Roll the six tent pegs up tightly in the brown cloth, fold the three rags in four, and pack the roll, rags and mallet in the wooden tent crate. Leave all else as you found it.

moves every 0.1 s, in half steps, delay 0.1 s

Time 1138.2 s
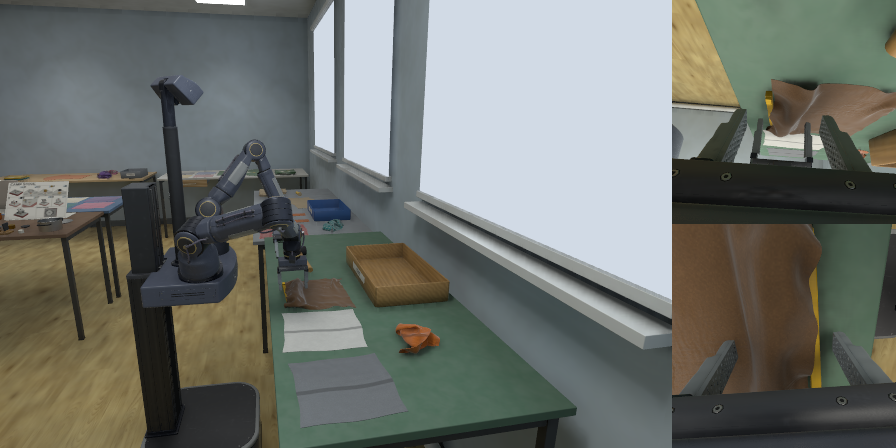C514 R458665634500600500402500480092e454570564 L446648682513573433598500519070e406533721

R498510498
R498510500
R498510500
R498508500
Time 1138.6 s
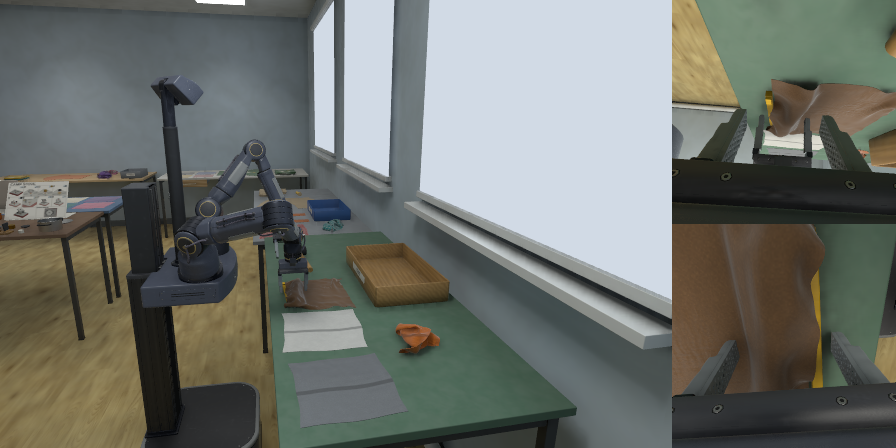C514 R458668633499600500402499480089e455573564 L446648681513573433598500519070e406533721

R498506500
R498504500500500498496
R498504500
R498504500
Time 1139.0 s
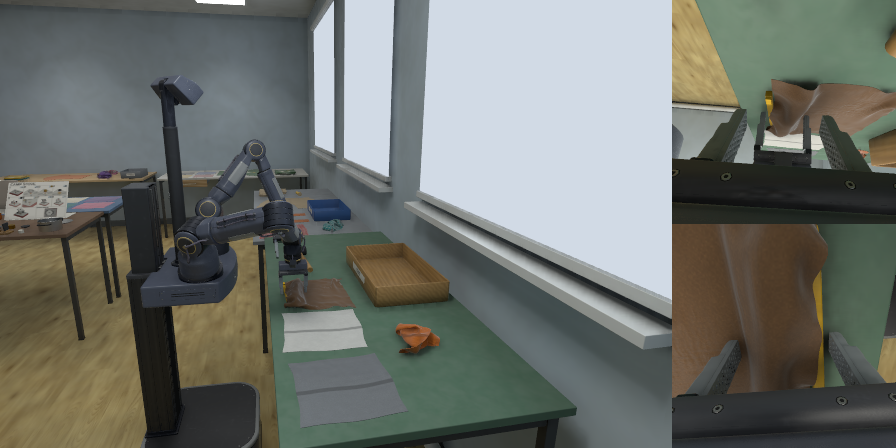C514 R458669633500600500402500480085e455574564 L446648681513573433598500519070e406533721

hold
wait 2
R498500500
R498502500
hold
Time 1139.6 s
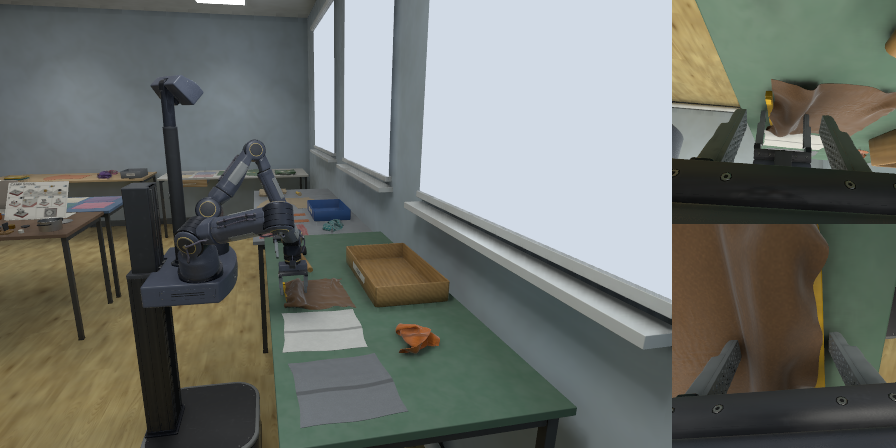C514 R458670633500600500402500480085e455574564 L446648681513573433598500519070e406533721

hold
R498500500
R498502500
R500502500
R504500501
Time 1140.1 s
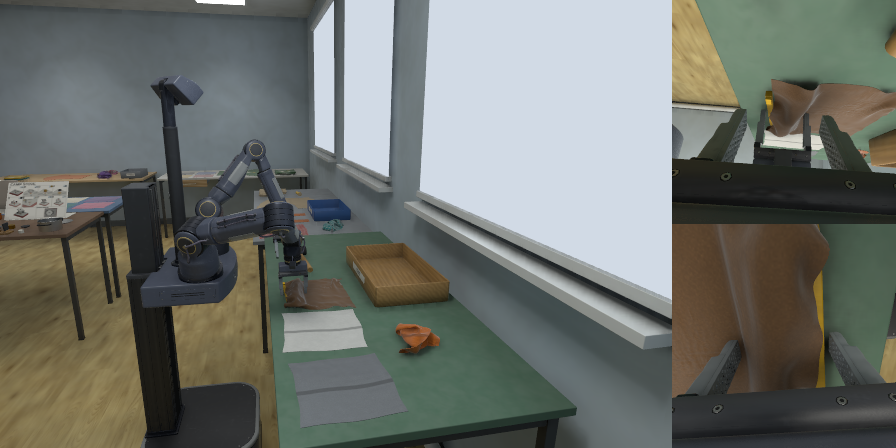C514 R458670633500600500402500480085e455574564 L446648681513573433598500519070e406533721

R504500501
R504500501
R506500501
R506500501
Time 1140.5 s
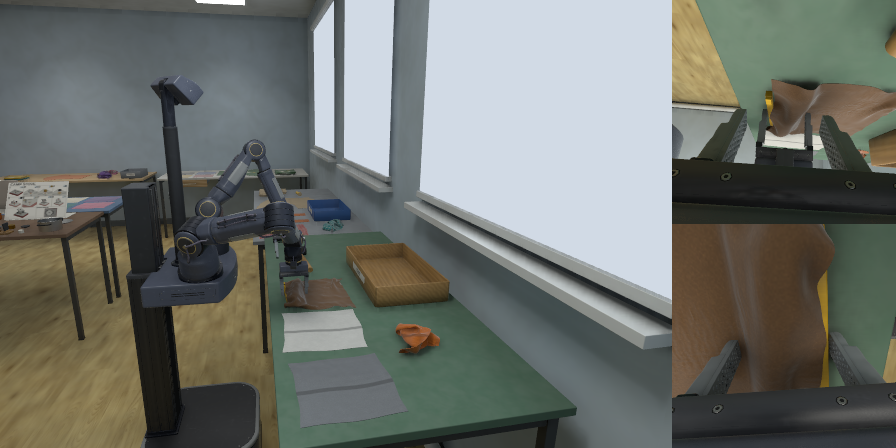C514 R459671634500600500402500480085e456575565 L446648681513573433598500519070e406533721

R506500501
R506500501
R506500501
R504500501
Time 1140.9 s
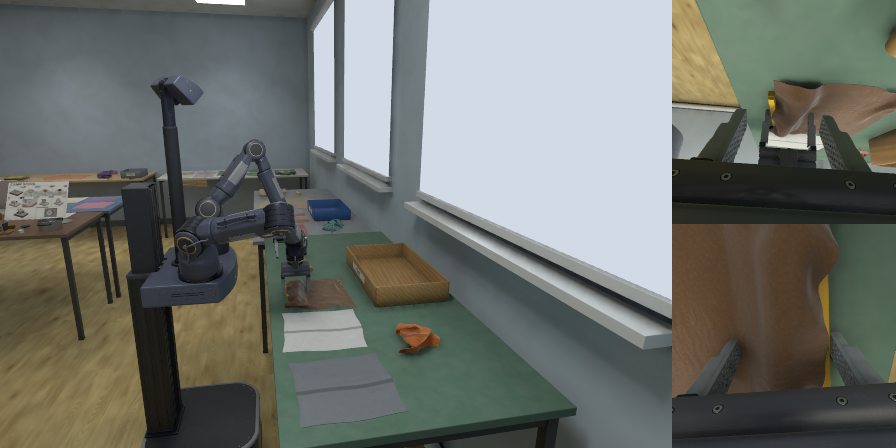C514 R460671634500600500402500480085e456575565 L446648682513573433598500519070e406533721

R504500501
R506500501
R506500501
R506500501
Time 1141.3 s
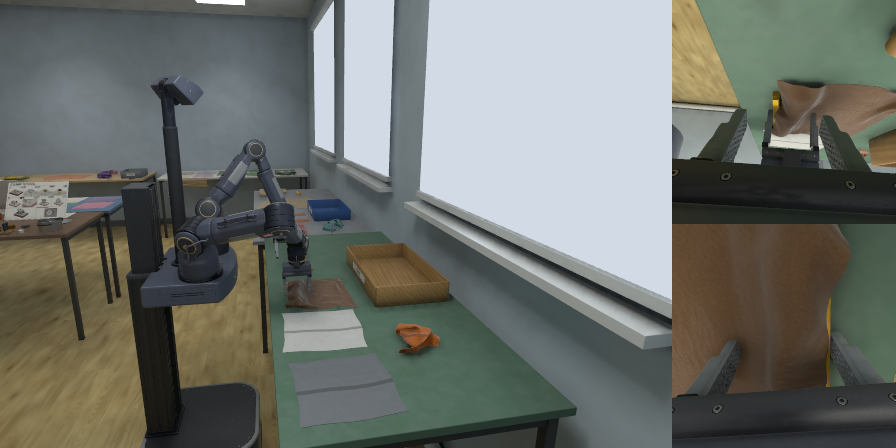C514 R462671634500600500402500480085e456575565 L446648681513573433598500519070e406533721

R504502501
R504500501
R504500499
hold
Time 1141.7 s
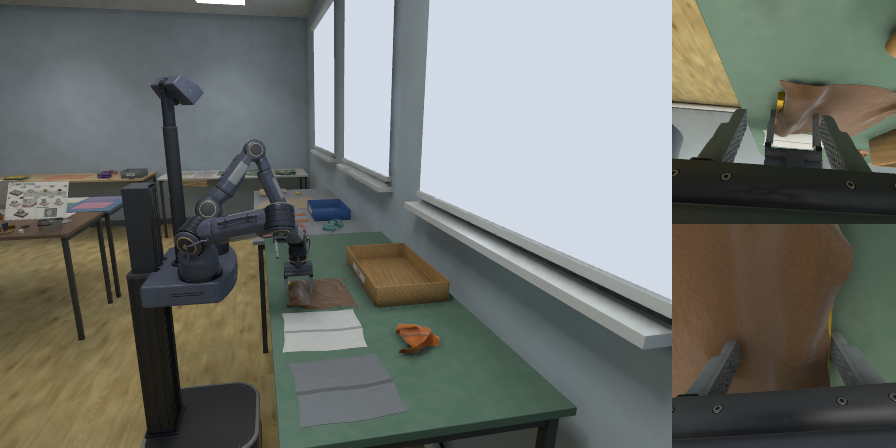C514 R463671635500600500402500480085e456575566 L446648681513573433598500519070e406533721

hold
R498498500
R498496500
R496492499
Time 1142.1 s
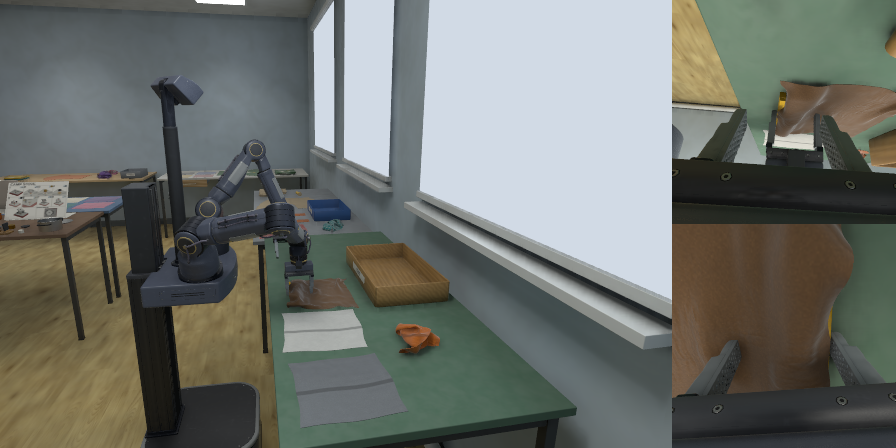C514 R464670635500600500402500480085e456575566 L446648682513573433598500519070e406533721

R496488499
R496488499498502502497
R494492499
R494494499500500500496
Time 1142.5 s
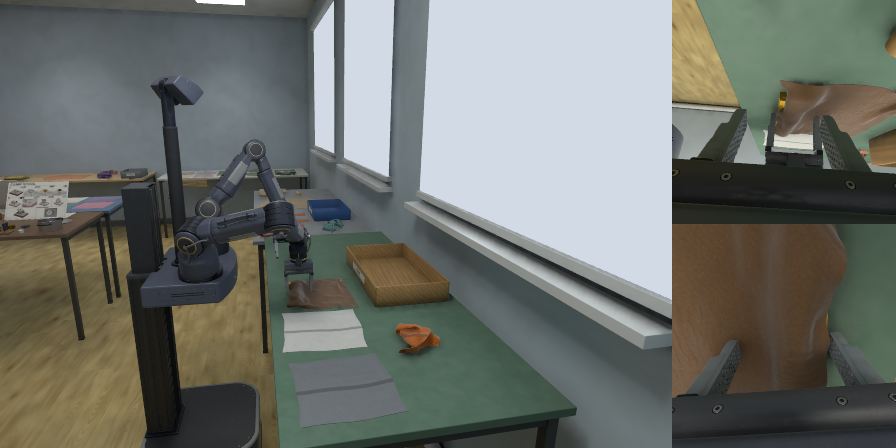C514 R463669635499600499402499481085e456574566 L446648681513573433598500519070e406533721

R492496499
R492496499500500500496
R492500499
R494502499500500500496
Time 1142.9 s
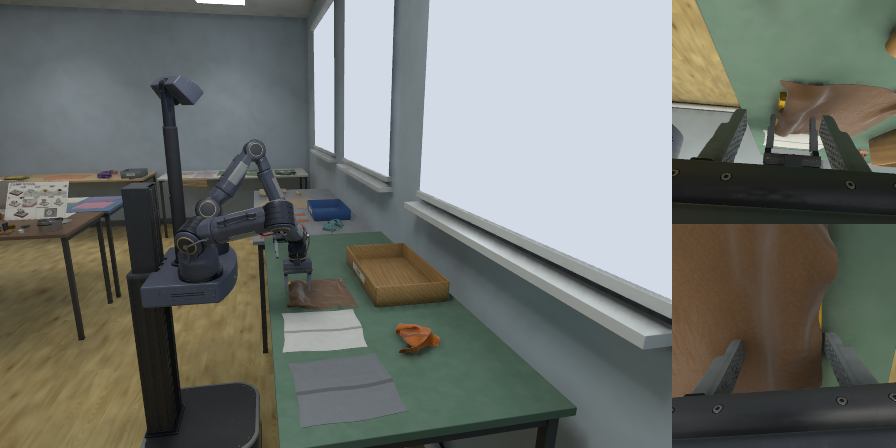C514 R462668634499600500402499481077e455573565 L446648681513573433598500519070e406533721

R494504497
R494504497500500500496
R494504499
R494504499500500500496
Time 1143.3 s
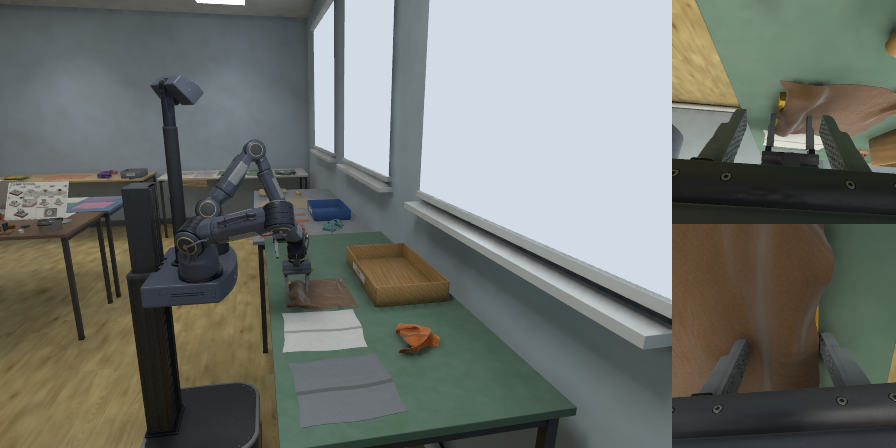C514 R461669634499600500402499481069e455573565 L446648681513573433598500519070e406533721

R494504499
R496502499500500500496
R496502499
R496500499500500498496
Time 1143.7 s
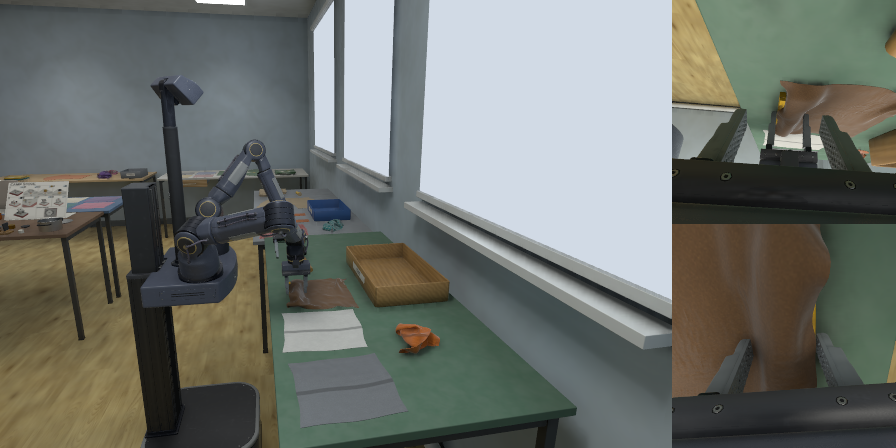C514 R461670634499600499402499481061e456574566 L446648681513573433598500519070e406533721

R496500499
R496500499500500500497
hold
hold
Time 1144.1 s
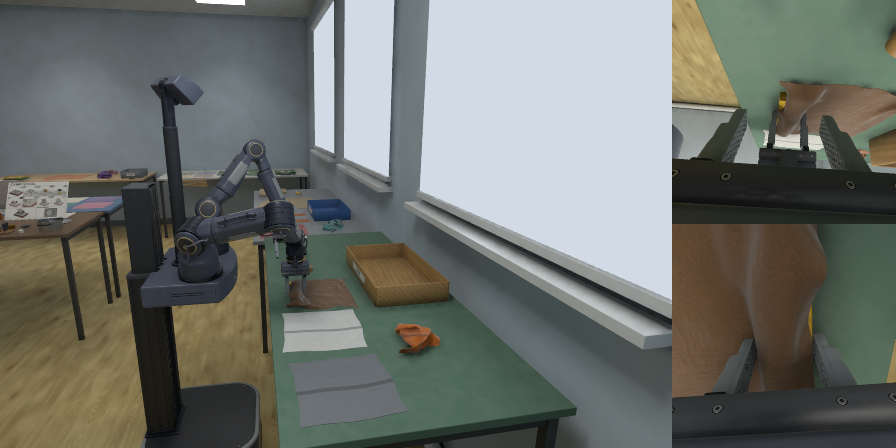C514 R460670634500600500402499481054e456574566 L446648681513573433598500519070e406533721

hold
hold
R498500500500500500496
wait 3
R498498500500500500497
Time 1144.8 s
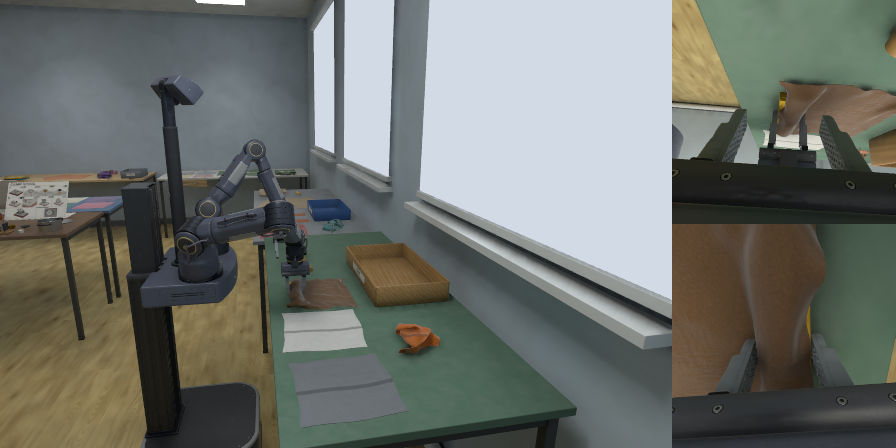C514 R460670634499600499402499481050e456574566 L446648682513573433598500519070e406533721

hold
hold
hold
R498500500500500500496
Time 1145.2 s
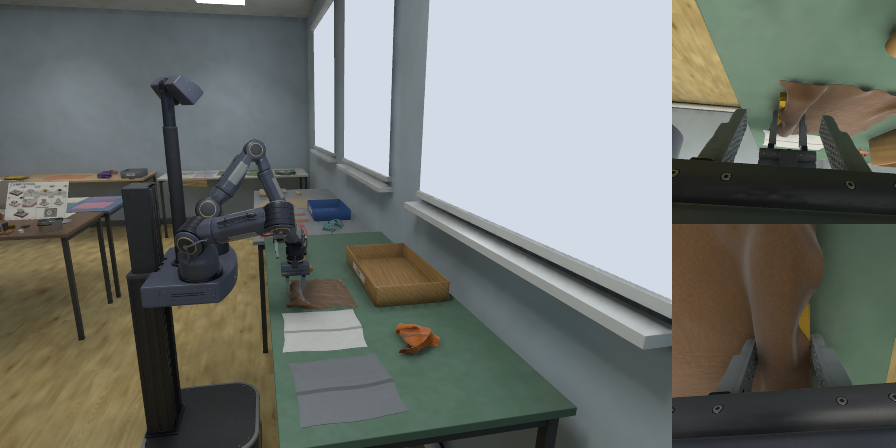C514 R460670634499600500402499481049e456574566 L446648681513573433598500519070e406533721

hold
hold
hold
hold
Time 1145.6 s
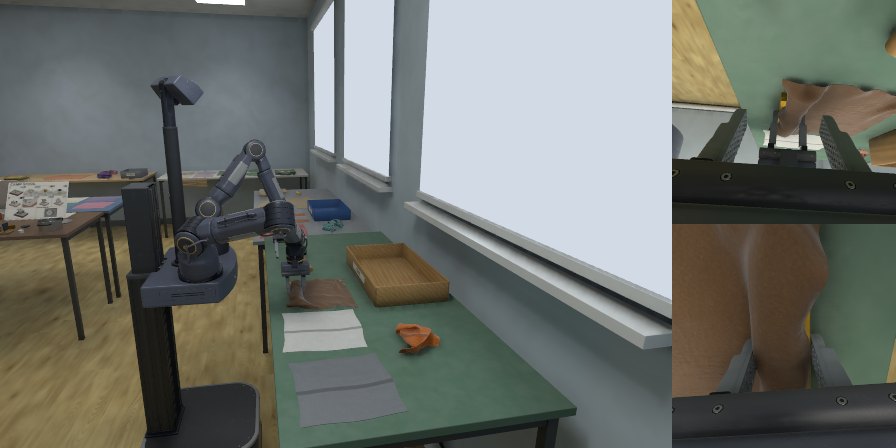C514 R460670634500600499402499481048e456574566 L446648682513573433598500519070e406533721

hold
hold
hold
hold
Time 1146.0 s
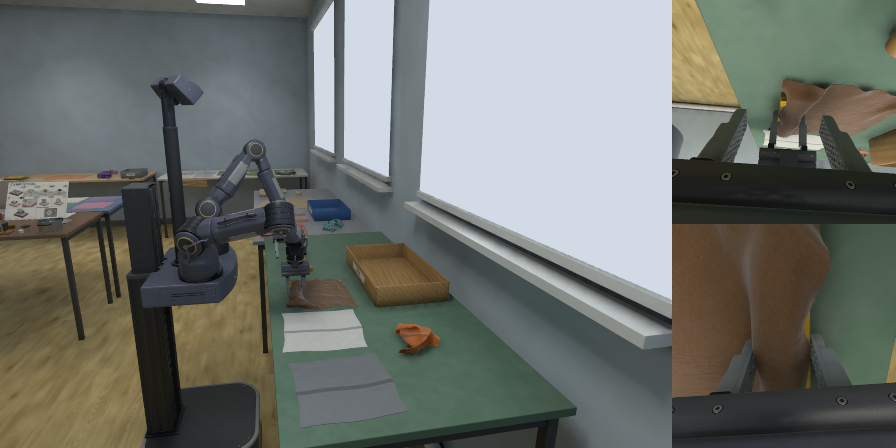C514 R460670634499600499402499481048e456574566 L446648682513573433598500519070e406533721

R498498500500500498506
hold
R498498500500500500500
hold
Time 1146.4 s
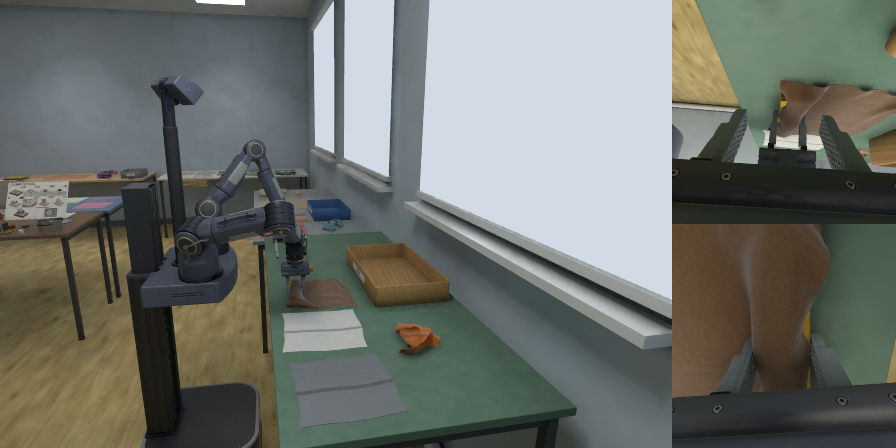C514 R460670634500600500402500481048e456574566 L446648681513573433598500519070e406533721

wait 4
R498498500500500500505
R498496500
R498494498
R500492500
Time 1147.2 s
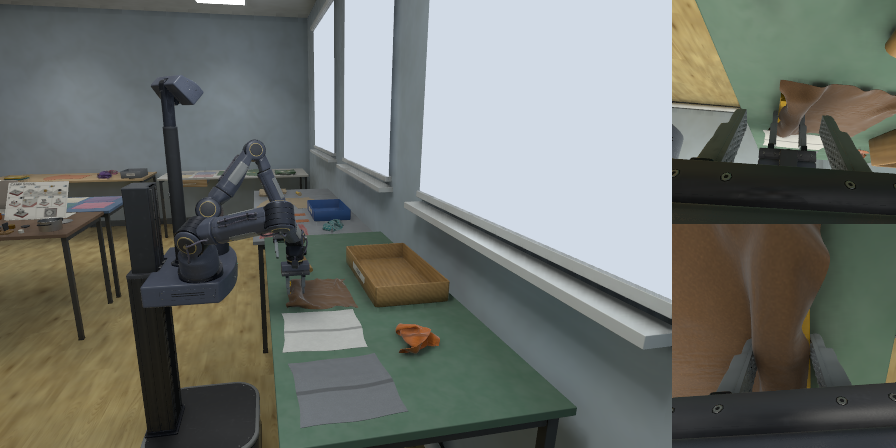C514 R460670634499600500402499481048e456574566 L446648681513573433598500519070e406533721

R498492500
R498492500
R498492500
R498490500
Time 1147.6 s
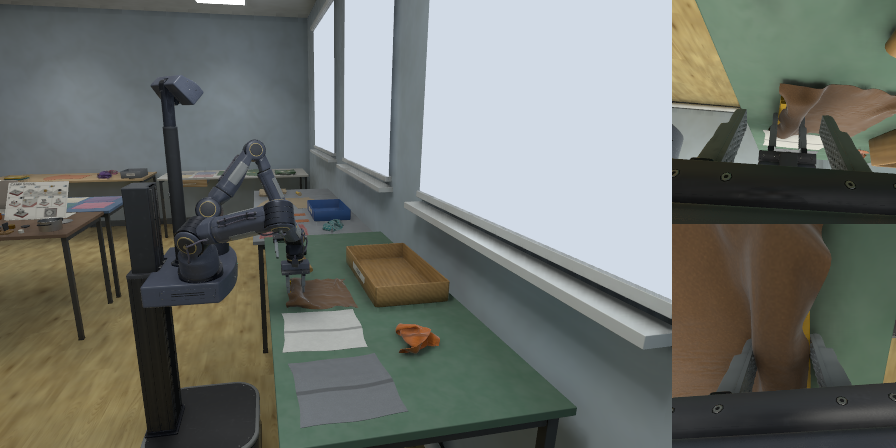C514 R460669634499600500402499481048e455573566 L446648682513573433598500519070e406533721

R498488500
R498486500
R498488500
R498488500
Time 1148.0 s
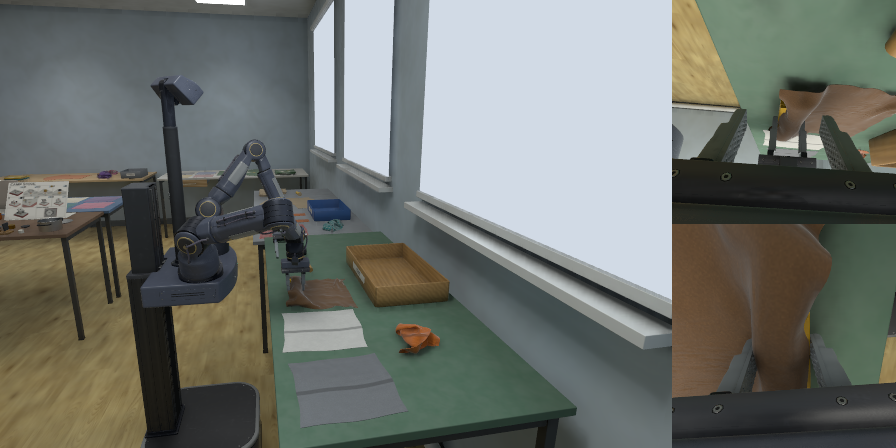C514 R460667634499600500402499481048e455572565 L446648681513573433598500519070e406533721

R498490498
hold
R498496500
hold
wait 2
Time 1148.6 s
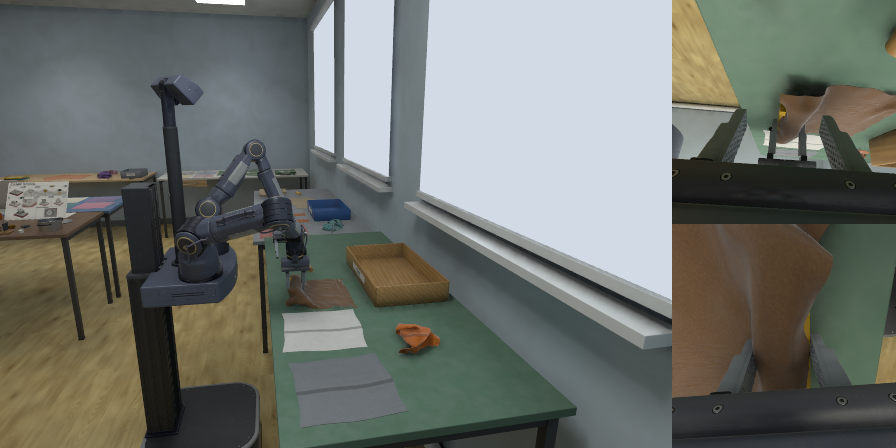C514 R460665634499600500402499481048e454570565 L446648681513573433598500519070e406533721

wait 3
R498492500
R496484499e497500493
R496480499e497496493
R496480497
R496482497
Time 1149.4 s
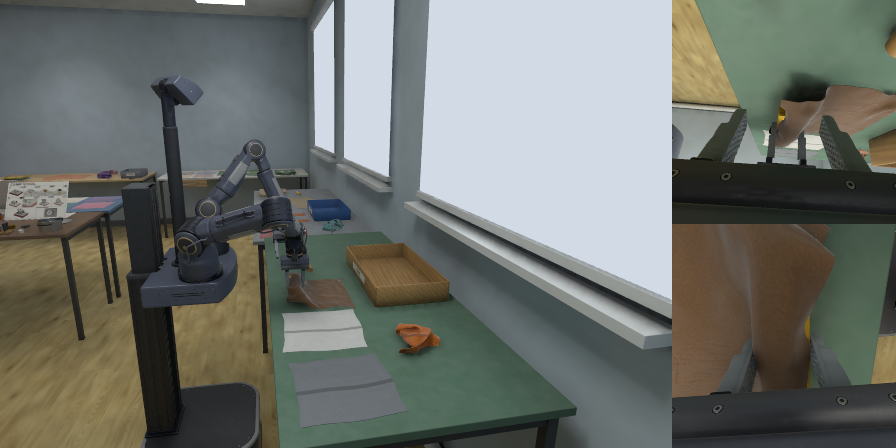C514 R460663634499600500402499481048e454570564 L446648681513573433598500519070e406533721

R496482499
R496482501
R496482499
R496482499
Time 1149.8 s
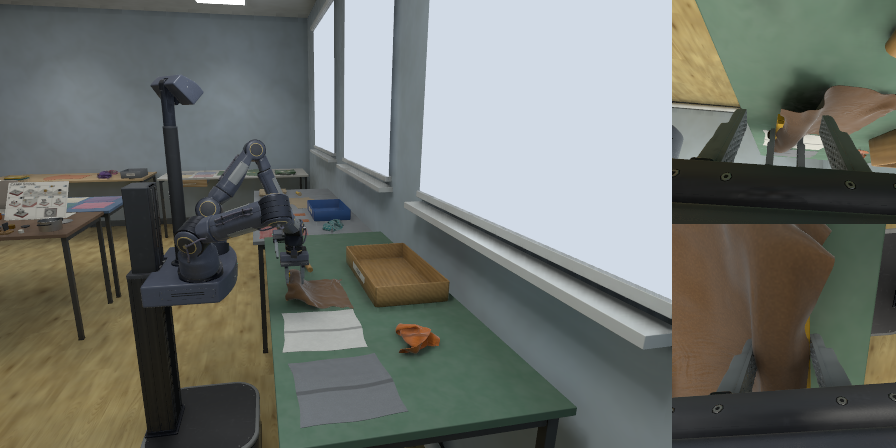C514 R459660634499600500402499481048e453567564 L446648681513573433598500519070e406533721

R496482499
R496480499
R496480499
R496482499
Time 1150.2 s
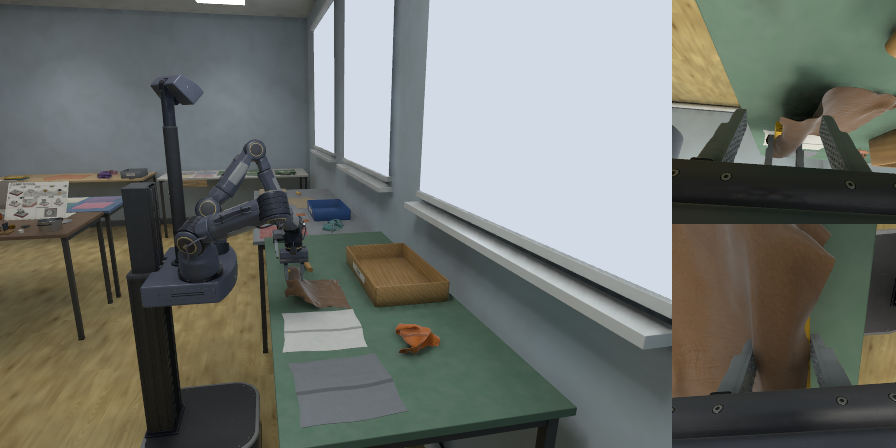C514 R459656634499600500402499481048e452565563 L446648681513573433598500519070e406533721

R494484499
R496488499
hold
hold
